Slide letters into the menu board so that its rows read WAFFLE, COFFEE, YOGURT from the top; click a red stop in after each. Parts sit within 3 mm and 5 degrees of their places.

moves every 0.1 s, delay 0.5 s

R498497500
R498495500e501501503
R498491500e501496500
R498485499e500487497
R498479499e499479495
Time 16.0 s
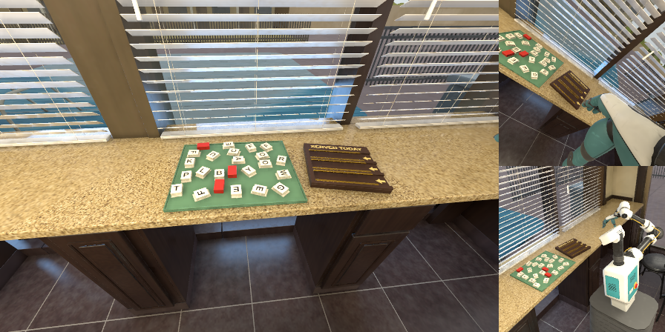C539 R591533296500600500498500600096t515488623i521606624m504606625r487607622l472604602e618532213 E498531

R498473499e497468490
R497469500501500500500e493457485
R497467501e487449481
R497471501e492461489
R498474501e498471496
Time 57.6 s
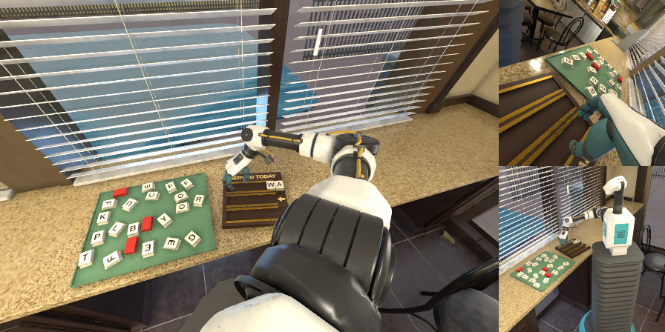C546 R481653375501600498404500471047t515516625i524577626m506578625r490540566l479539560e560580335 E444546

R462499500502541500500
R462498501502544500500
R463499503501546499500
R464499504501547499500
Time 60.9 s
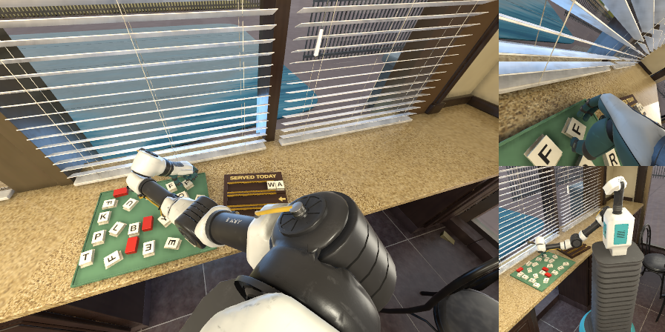C546 R430661384500600500571500571041t515519624i524575626m506576626r490540566l479539560e467607308 E444546

hold
Rt500512500i500488500m500489500
R500498498
Rt500504500i500495500m500496500
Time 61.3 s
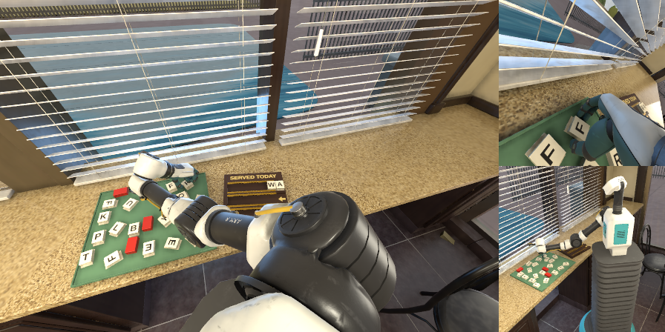C546 R430663385500600500571500571043t515518624i524576625m506576625r490540566l479539560e467607308 E444546

Rt501505498i499500499r500500499l500500499
Rt501512496i499497498m500498498r500500497l501500497
Rt502517495i499494498m500494497
R500495499t501514496i499492498r500500497l501501497
R501488499t501514497i499491498m499492498r500500497l501500497
R502481499500501501500r500500497l500500498
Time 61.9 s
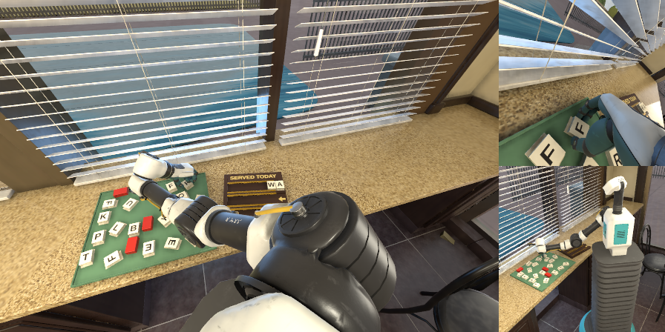C546 R430663385500600500571500571031t515523625i524569626m506569626r490540566l479539560e467607308 E444546

R504475499r500500497l500500498
R510476501500501500500t501515496r500500497l500500498
R519482503500502499500
R531490507500504499500r500501498l500501498
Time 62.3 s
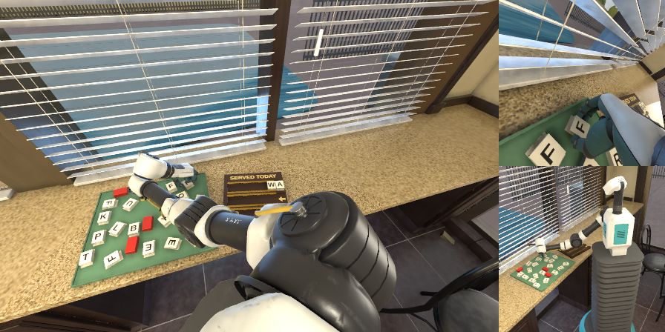C546 R430662384500600500570500571029t515526623i524570625m507570625r490540562l479540556e467607308 E444546

R541495509500505500500
R551498512500506500500
R559499513500507500500r499501499l500501499
R565498515500507500500
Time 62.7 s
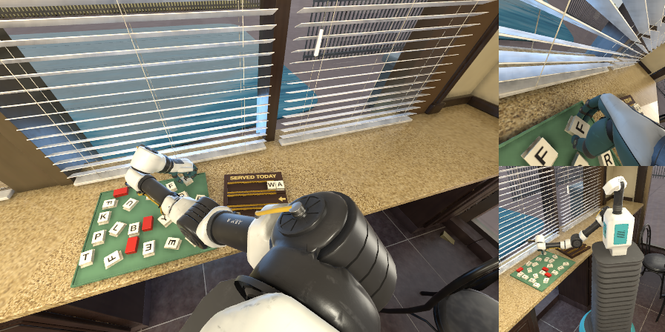C546 R432654385500600500571500570029t515525624i524569625m506569625r490540559l479539554e470609308 E444546

R571498516500508500500
R574498518500509500500r500502499l500501499
R577498518500509500500
R577498518500509500500
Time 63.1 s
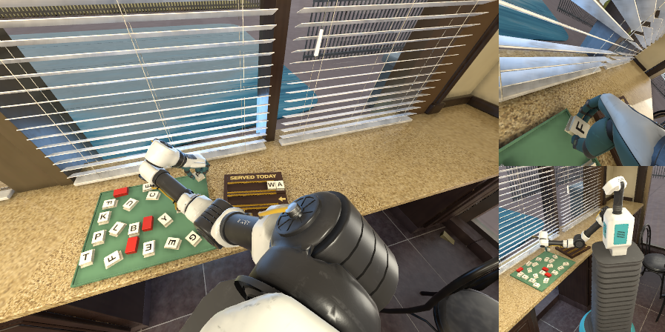C546 R449653389500600500576500565029t515525624i524569625m506569625r490541557l478540552e483616312 E444546

R577498518500509499500
R573498517500508499500
R570498517500508500500
R565498515500508500500
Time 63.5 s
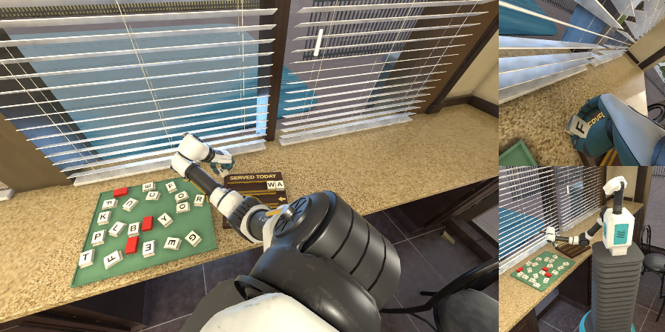C546 R476653396499600500583501556029t515525624i524569625m506569625r490542556l478542551e506619318 E444546

R559498514500507500500
R550499511500506500500
R541500509500505500500
R530500506500504500500
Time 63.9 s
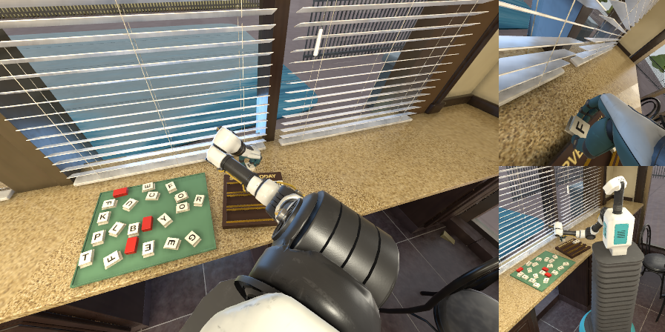C546 R505653402500600500589500546029t515525624i524569625m506569625r490543556l478542551e532612325 E444546

R518500504
R509499501
R503498500t500515496
hold
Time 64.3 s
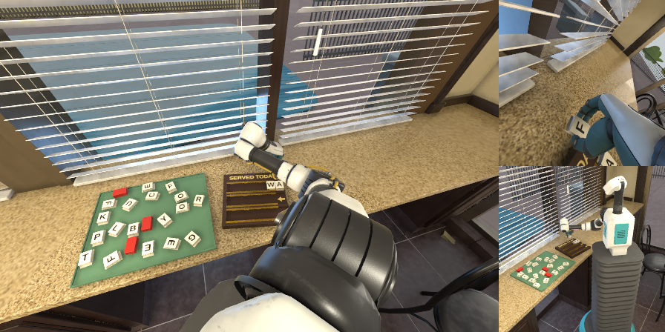C546 R526654408499600500592501538029t515525624i524569625m506569625r490543556l478542551e549601329 E444546

hold
hold
B501503499
B506511495
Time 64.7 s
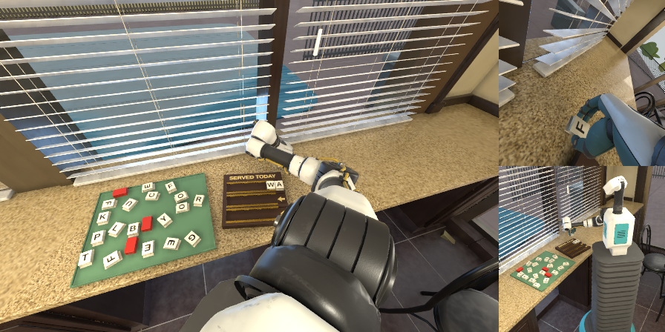C546 R533654409499600500593501536029t515525624i524569625m506569625r490543556l478542551e552597330 E444546

B512522489
B519534484
B525544480
B529552476
